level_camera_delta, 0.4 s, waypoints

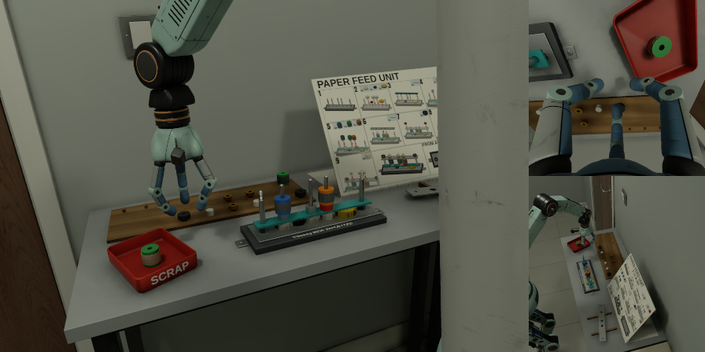R -167 273 640, 0 100 0, -96 0 27, 44, tips 0 -30 146, 26 15 146, -26 15 146. Base. Camera 357, -2 34 94, 100 7 0

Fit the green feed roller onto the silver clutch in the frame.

R592503619501522499501t500500500i500500500m500500500 B500500500
